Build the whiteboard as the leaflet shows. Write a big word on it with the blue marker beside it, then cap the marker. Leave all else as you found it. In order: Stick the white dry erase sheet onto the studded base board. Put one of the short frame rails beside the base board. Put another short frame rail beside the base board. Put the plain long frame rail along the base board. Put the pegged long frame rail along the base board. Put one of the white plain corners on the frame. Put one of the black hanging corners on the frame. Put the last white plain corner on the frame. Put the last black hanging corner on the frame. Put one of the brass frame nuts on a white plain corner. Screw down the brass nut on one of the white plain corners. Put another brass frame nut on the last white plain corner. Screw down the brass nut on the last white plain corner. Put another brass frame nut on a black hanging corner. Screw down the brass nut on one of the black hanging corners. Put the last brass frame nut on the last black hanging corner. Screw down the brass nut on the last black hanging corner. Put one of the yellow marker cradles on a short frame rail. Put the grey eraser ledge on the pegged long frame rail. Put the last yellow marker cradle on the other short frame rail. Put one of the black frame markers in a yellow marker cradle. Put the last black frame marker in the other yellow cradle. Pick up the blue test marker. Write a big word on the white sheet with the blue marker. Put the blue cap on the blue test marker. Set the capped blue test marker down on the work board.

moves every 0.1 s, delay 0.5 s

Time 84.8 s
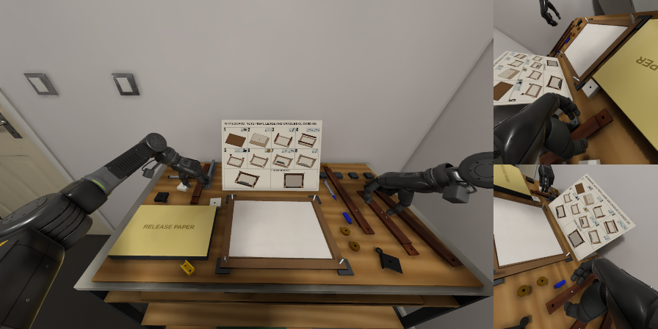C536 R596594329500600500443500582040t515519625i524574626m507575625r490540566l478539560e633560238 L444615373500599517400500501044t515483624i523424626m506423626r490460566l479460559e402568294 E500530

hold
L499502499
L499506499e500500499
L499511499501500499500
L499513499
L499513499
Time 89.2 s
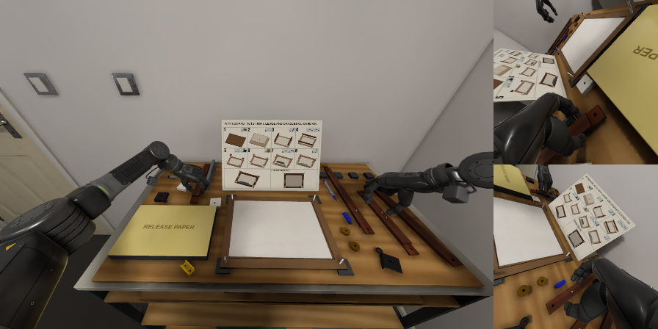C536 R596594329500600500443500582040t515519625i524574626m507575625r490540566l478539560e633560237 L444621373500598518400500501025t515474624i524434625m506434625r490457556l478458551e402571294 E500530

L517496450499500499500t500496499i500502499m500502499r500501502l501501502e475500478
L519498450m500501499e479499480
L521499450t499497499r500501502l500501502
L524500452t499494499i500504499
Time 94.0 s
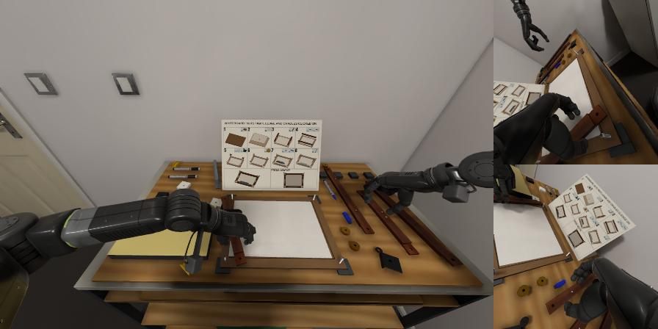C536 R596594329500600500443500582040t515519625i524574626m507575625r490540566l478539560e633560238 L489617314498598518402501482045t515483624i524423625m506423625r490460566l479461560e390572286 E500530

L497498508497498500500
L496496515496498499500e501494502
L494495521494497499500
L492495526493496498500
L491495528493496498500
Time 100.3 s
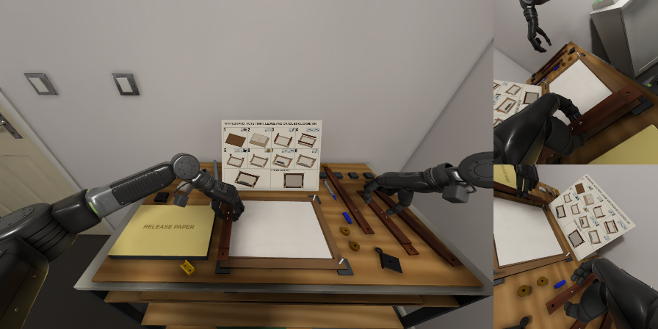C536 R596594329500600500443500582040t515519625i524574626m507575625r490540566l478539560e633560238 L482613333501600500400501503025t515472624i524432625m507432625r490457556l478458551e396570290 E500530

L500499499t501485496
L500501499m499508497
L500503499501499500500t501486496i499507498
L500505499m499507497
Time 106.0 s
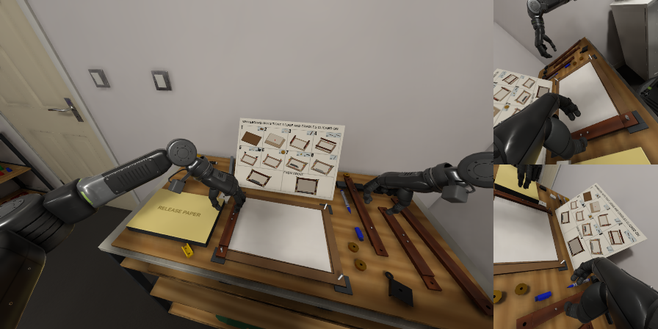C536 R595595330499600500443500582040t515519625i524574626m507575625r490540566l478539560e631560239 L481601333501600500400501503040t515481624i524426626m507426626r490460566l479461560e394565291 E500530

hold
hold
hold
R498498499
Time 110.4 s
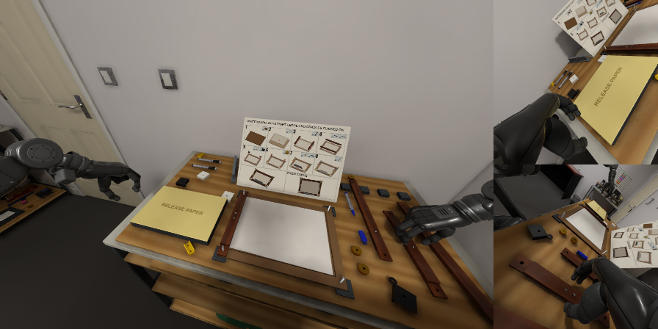C536 R626620315500600499402500518043t515518625i524576626m507577626r490540566l478539560e632567241 L398596344500600500439500421040t515481624i524426626m507426626r490460566l479461560e365559252 E500530

Rt500504500i500497500m500497500
Rt500506500i500494500m500491500
Rm500495500
Rt500505500i500494500m500494500
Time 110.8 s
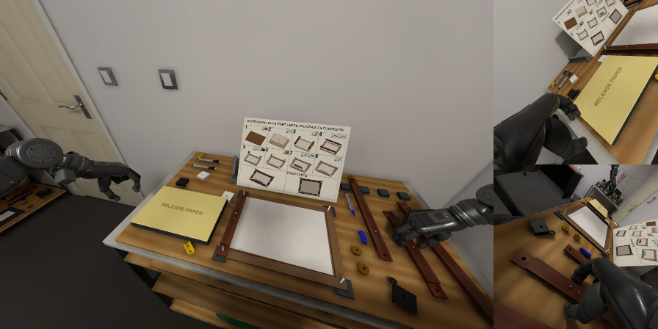C536 R626623315500600499402500518043t515518625i524576626m507577626r490540566l478539560e632567241 L398596344500600500439500421040t515481624i524426626m507426626r490460566l479461560e364559252 E500530

Rt500504500i500495500m500496500
Rt500501500i500498500m500498500
Rt501511498i499494499m500495498r500500499l501500499
Rt502523493i499489497m499489496r500500497l500500497
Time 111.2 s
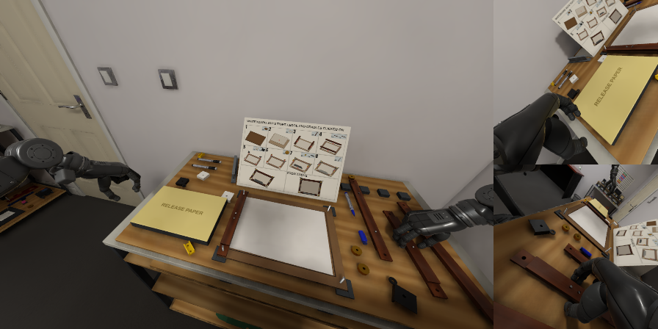C536 R626623315500600500402500518035t515522625i524572626m507571626r490540566l478539560e632567242 L398596344500600500439500421040t515481624i524426626m507426626r490460566l479461560e364559252 E500530

Rt503529489i498485495m499486494l501500497
Rt502524491i498487496m499488495r500500497
Rt502522493r500500497l501501498
Rt502520494i499488497m500489496l500500498
Rr500500497l500500498
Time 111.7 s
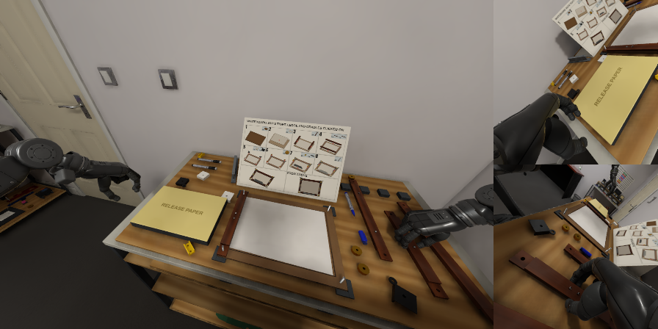C536 R626623315500600500402500518026t515526624i524567626m507567625r490540565l479539559e632567242 L398596344500600500439500421040t515481624i524426626m507426626r490460566l479461560e365559252 E500530

Rt502518495i499490497m500491497r500500497l500500498
R499497499t501514497i499492498m499493498l500501498
R499493499t501512497i499493498m499494498r500501498l500501498
R500486499i499494498r500501498l500501498
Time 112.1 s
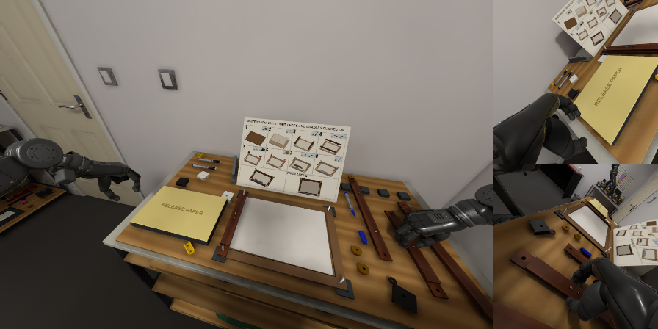C536 R626623315500600500402500518024t515527624i523567625m506567625r490540562l479540556e632567242 L398596344500600500439500421040t515481624i524426626m507426626r490460566l479461560e364559252 E500530

R500480499t501511498i499495499m500495499
R495475500r500501499
R487471501t501514496i499493498m500493498l500501499
R475474501500500501500r499501499
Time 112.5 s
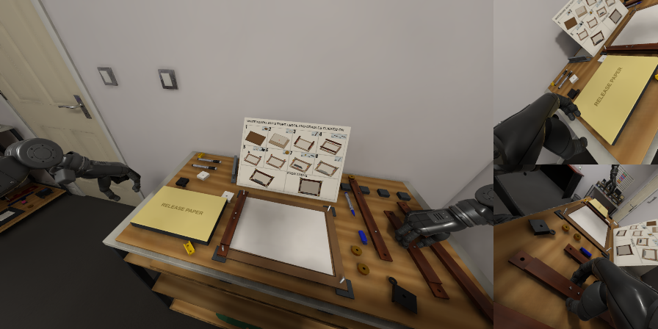C536 R626623315500600499402500518025t515526624i524566625m506567625r490540559l479540553e632567241 L398596344500600500439500421040t515481624i524426626m507426626r490460566l479461560e364559252 E500530

R463480502500501501500t501511497i500494498m500494498r499501499
R453487502i500494499r499501499
R447493502500502500500t501514496i499493498m499493497r500501500e500498501
R445498503500502501500t502516496i499492498m499492497r500501500e499500504
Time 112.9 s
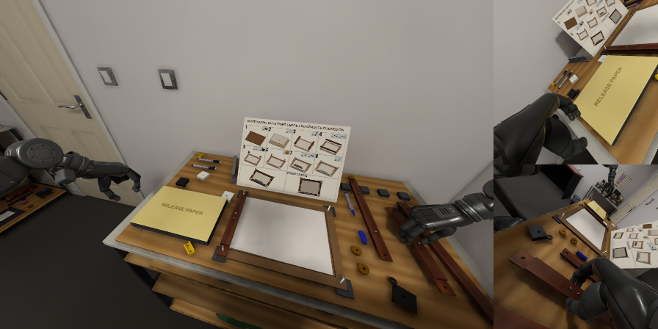C536 R624615315500600500402500518026t515526625i523567626m506567626r490541557l478541552e633565241 L398596344500600500439500421040t515481624i524426626m507426626r490460566l479461560e364559252 E500530

R445499503e498504508
R444500503500501501500t502517496e496509513
R443499504500502501500e495510516
R449500503 Le499495498
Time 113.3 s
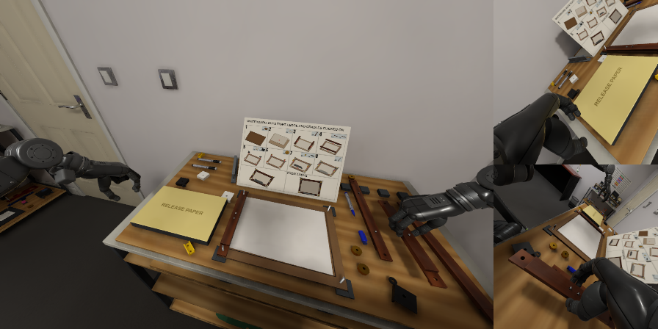C536 R611608316500600500402500519025t515526624i524567625m507567626r490542556l478542551e633564240 L398596344500600500439500421040t515481624i524426626m507426626r490460566l479461560e364559252 E500530

R455504502500501501500t501516496
R466506501t501514496i499493498m500493497
R479508501t501513497m500494498
R490507500i499494499
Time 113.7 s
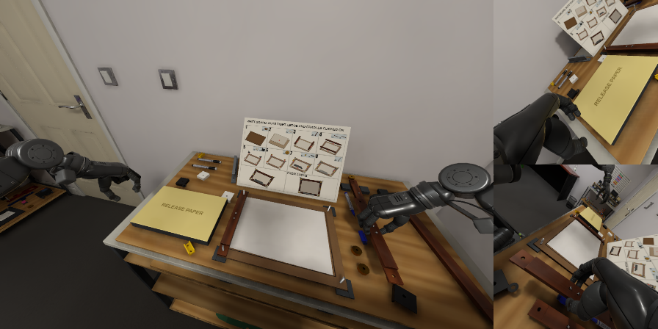C536 R588608318500600499402500521025t515526624i524566625m506566625r490543556l478542551e632566243 L398597344500600500439500421040t515481624i524426626m507426626r490460566l479461560e365559252 E500530

R497505499
R500502499t501513497
Rt501512497
R500499499500501500500t501511497m500495498
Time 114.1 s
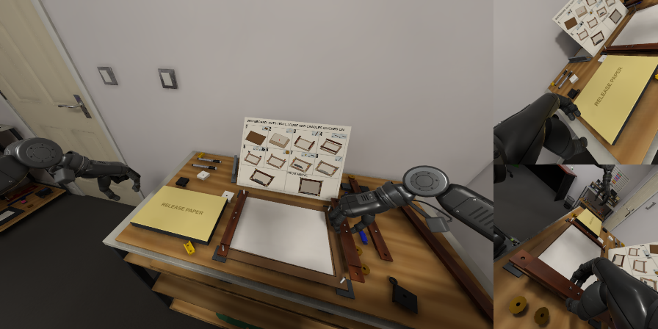C536 R568609319499600499403499523025t515526624i524566625m506566625r490543556l478542551e629571250 L398596344500600500439500421040t515481624i524426626m507426626r490460566l479461560e365558252 E500530

R500499499t500510498i500495499
Rm500496499
Rt501511498m500495499
hold
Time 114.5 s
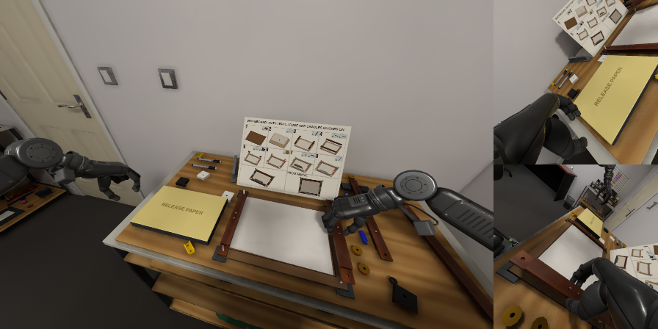C536 R567612319499600499403499523025t515526624i524567626m506566625r490543556l478542551e629571251 L398596344500600500439500421040t515481624i524426626m507426626r490460566l479461560e365558252 E500530

R501500499t501510498
Rt501508498m499496498
Rt501506499i499497499m499497499r500500501l501499501
Rt501505499r500499502l501499502
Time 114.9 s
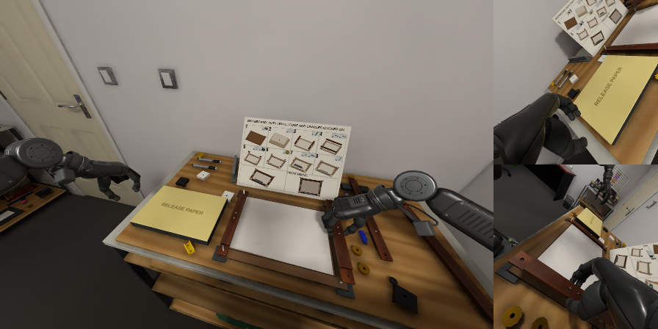C536 R567612319499600499403499524026t514526624i524566626m507567625r490543556l478542551e629571250 L398596344500600500439500421040t515481624i524426626m507426626r490460566l479461560e365558252 E500530

hold
Rt501508498
Rt501510498i500495499m500496499
Rr500501499l500500499
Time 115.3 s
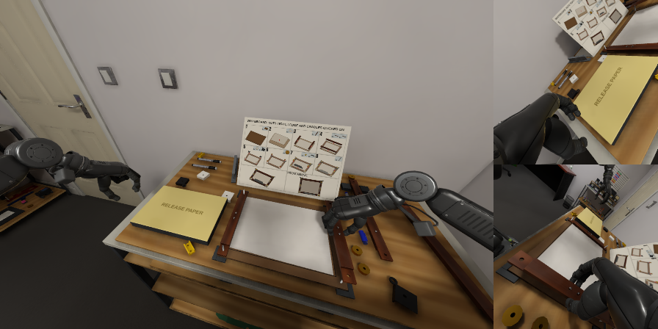C536 R567612319499600499403499524026t515526624i524567626m507567626r490543556l478542551e629571250 L398596344500600500439500421040t515481624i524426626m507426626r490460566l479461560e365558252 E500530

R501500500501501500500t501511498i499494499m500494498r500501498
R501502500501501501500
R500504499501501501500t500510498m500495498l500501499
R500505499t500508498i500495498m500496498
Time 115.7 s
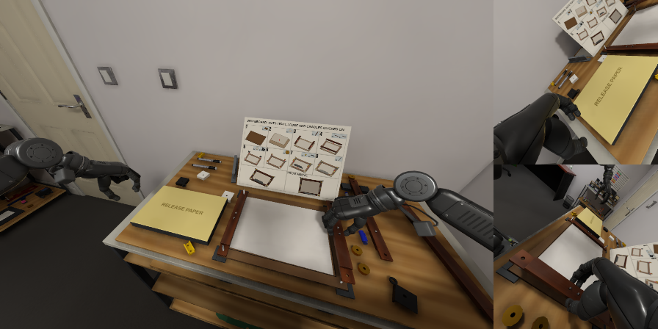C536 R567612319499600499403499524026t515525625i524567626m506567626r490542558l479541553e629571250 L398596344500600500439500421040t515481624i524426626m507426626r490460566l479461560e365558252 E500530

R500505499t500506499i500497499m500497499
R501504499t500505499m500498499r500500502l501499502
R501503499t501508498m500497499r500499502
Rt501510498i499496499m500496499r500500501l501499501
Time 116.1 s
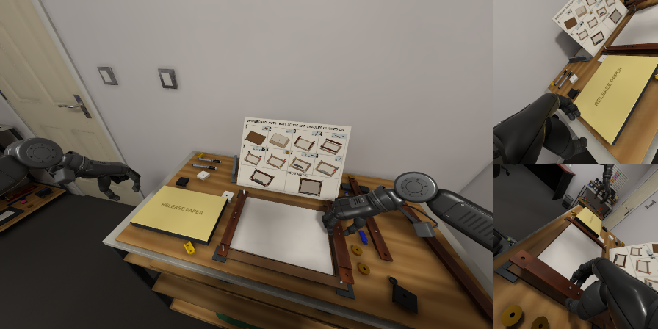C536 R567613319498600500403498525026t515526625i523567626m506567626r490543557l478541552e629571249 L398596344500600500439500421040t515481624i524426626m507426626r490460566l479461560e365558252 E500530

R500500499i499495499r500500499l500500499
Rt501511497i499494498m500495498r500501498
Rl500501499
hold
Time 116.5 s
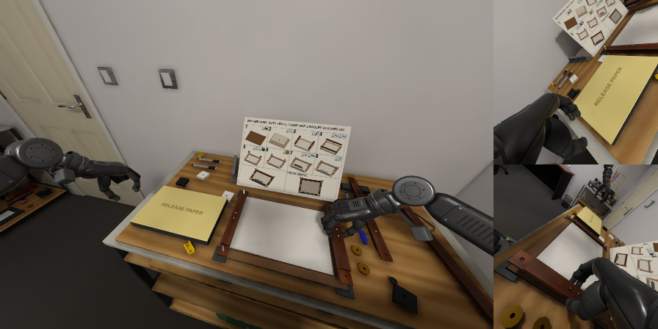C536 R567615319498600500403498525026t515525625i524567625m506567625r490543557l478542551e629572249 L398596344500600500439500421040t515481624i524426626m507426626r490460566l479461560e365558252 E500530

R500500499t501513497i499494499m499494498
R500503499501500500500t502519495i499491498m499492497
R500507499t502521494i499490498m499491497
R501510498501500500500t502520494
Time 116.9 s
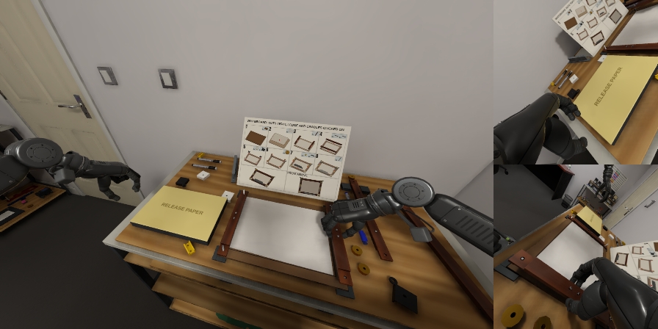C536 R567615319498600500403498525026t515526624i524567625m507567626r490542557l478541552e629572249 L398596344500600500439500421040t515481624i524426626m507426626r490460566l479461560e365558252 E500530

R501510498501500500500t502518495
R500507499t501516496i499491498m500492498
Rt501515497i499492498m500493498
R500500499t501513497i499493498
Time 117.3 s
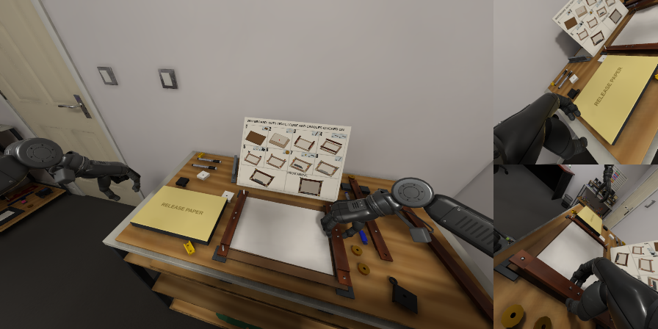C536 R567617319498600501403498525025t515526624i523566625m506567625r490543556l478542551e629572249 L398596344500600500439500421040t515481624i524426626m507426626r490460566l479461560e365558252 E500530

Rt501511497i499494498m500495498
Rt501508498i499496499m500496499
Rt501506499i500497499m500497499
Rt501505499i500498499m500498499
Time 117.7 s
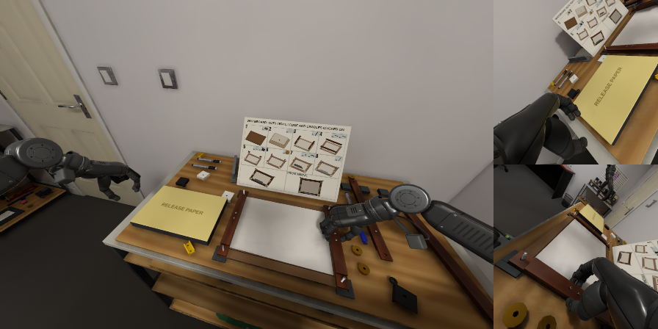C536 R567620319498600501403498525025t515527624i524566626m506567625r490543556l478542551e629573248 L398596344500600500439500421040t515481624i524426626m507426626r490460566l479461560e365558252 E500530

Rt500502500i500499500m500499500
Rt499500500i499500500m500501500
Rt500499500i500501500m500501500
Rt500499500i500502500m500502500
Rt500498500i500503500m500502500
